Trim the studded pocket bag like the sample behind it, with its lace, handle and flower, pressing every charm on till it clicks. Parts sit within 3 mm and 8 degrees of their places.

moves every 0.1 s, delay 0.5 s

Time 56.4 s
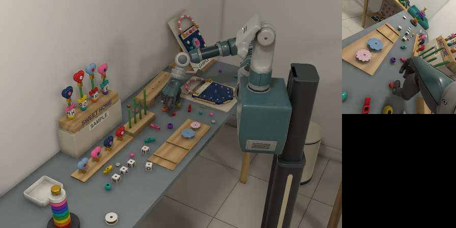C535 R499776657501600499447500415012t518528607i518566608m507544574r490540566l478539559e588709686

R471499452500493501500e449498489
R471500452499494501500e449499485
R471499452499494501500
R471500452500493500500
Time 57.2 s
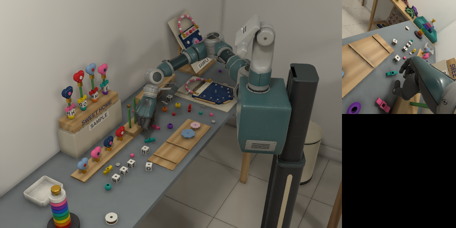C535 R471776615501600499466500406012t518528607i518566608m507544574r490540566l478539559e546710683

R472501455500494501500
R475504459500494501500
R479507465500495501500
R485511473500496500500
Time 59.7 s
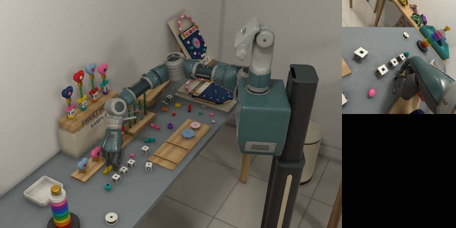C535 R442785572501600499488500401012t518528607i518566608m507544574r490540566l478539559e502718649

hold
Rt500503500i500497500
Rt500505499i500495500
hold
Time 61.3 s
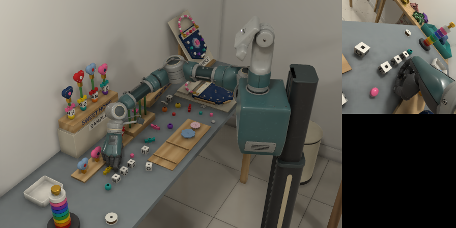C535 R442790572501600499488500401006t519532606i518562607m507544571r490540563l479539556e502721648

R507481506500501500500
R513479514500502500500e511485519
R520482525500503500500
R526487533500503500500
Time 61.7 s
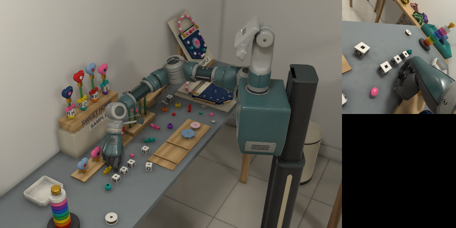C535 R442789572501600499488500401006t518532606i518562608m507544567r490541559l479540554e502721648

R531493539500504500500
R533496541500504500500i501496499e538495537
R534498542500504500500t500503499i501495498r499501499e540495534
R534499542500504499500m500501498r499501498l500501499e545497533
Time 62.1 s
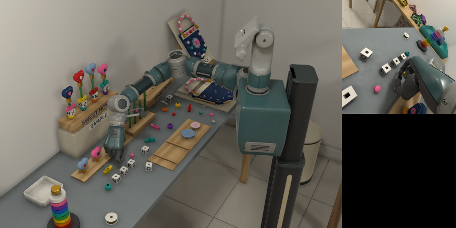C535 R444783575501600499486500401006t518532606i518562608m507544566r490541559l479540554e505717653

R534501542500504499500t500504498i501494497l500501498e546500529
R534500542500504500500t500505497m500501498r500501498e547499525
R534500542501505500500i501493497m500500498
R533499543501505499500r500501499
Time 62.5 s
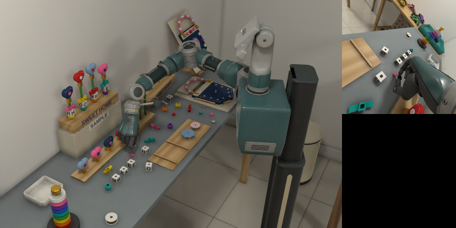C535 R458779593500600499480499402006t518532606i518562608m507544566r490541559l479540554e519714668

R533500543500504499500m500500499r500501499l500500499
R533500542500504500500t500505498i501494497
R534500542500504500500t500503499i501496498
R534499542500504499500t500502499i501497498m500500502r500499501l501500501
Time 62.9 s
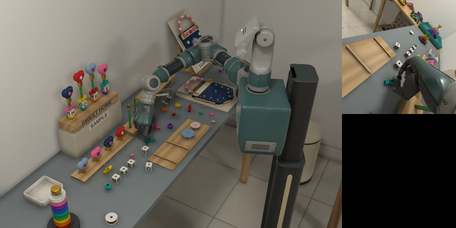C535 R473779611500600499474499403006t518532606i518561608m507545564r490542557l478541552e539712680

R533499542500504499500r500499502l501499502
R533500542501505500500m500499503r500499502
R533500543501505500500e545498495
R533499543500504500500r500500501l500500501e542500494
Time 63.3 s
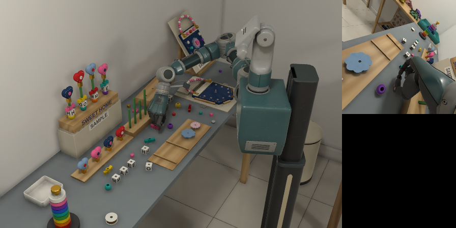C535 R485779627500600499468499405006t518532606i518561608m507545563r490543556l478541551e562712686

R533499543500504499500
R533500542500504499500
R533500542500504500500
R533500542501505500500m500500501e530502490
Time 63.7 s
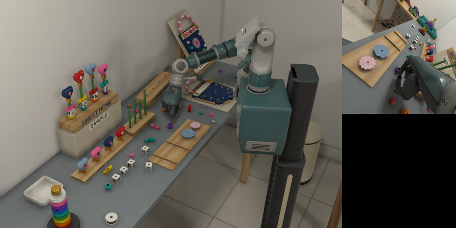C535 R500779645500600499462499407006t518532606i518561608m507544565r490542558l479541552e583711686

R532500541501505499500e524503491
R529500538500504499500e518501493
R526500534500503500500e513500495
R522500529501503500500e510501496
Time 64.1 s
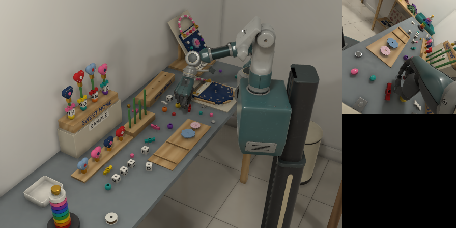C535 R516779666500600499456499410006t518532606i518561608m507544566r490542559l478541553e600710683

R519500524e506501498
R515500519500502499500e503500499
R509501512e501500500
R505503506e499501501
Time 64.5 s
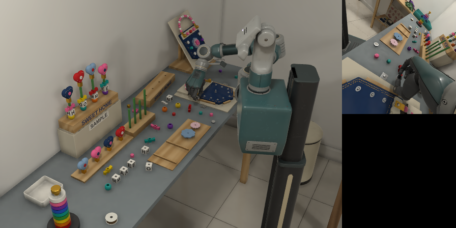C535 R529779683500600499450499413006t518532606i518561608m507544567r490542559l478541553e611710678

hold
R500501500
hold
hold
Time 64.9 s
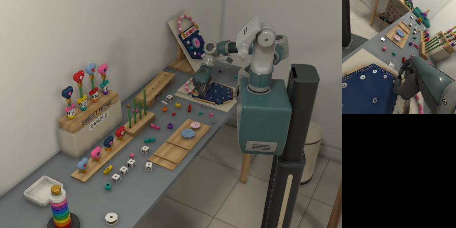C535 R537779693500600499447499415006t518532606i518561608m507544567r490542559l478541553e615710676

hold
hold
hold
R499499499
hold
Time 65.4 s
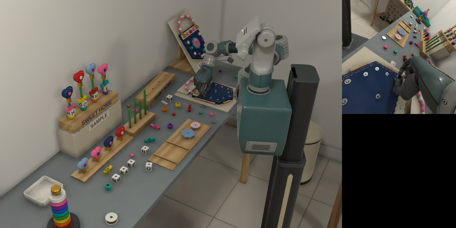C535 R538780694500600499447499415006t518532606i518561608m507544567r490542559l478541553e615710676

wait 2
R500503499501500501500
R501507499
R501508499
R500506499
R499505498
R500503499
R500502499
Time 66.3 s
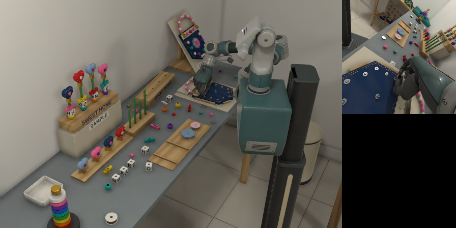C535 R537781694500600499447499415006t518532606i518561608m507544567r490542559l478541553e614710676

Rt501502499i500496499
Rt501503499m500500499
Rt501504498i501495498m500501498r500500499l500501499
Rt500503499i500496499m500500498
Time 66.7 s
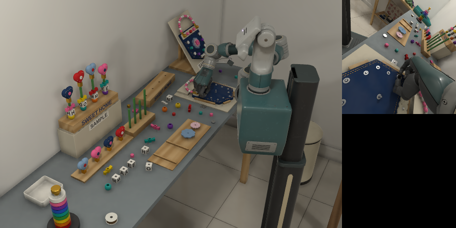C535 R537784694500600500447500415006t518532606i518561608m507544567r490542559l478541553e614711676

R500500499t500501500i500499500m500500501l501500500
Rt500499500i500501500r500500501l500499501
Rt500498500i500502500
Rt500497500i500502500
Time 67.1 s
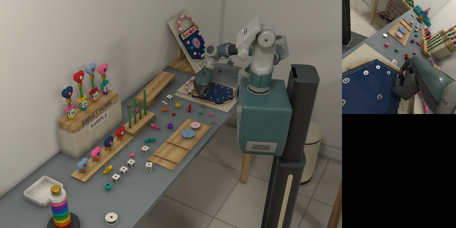C535 R537784694499600500447500415006t518532606i518561608m507544567r490542559l478541553e614711676

Rt500497500i500503500
Rt499498500m500499502r500500502l501500502
Rm500499505r500498503l501499503
Rm500500505r500499504
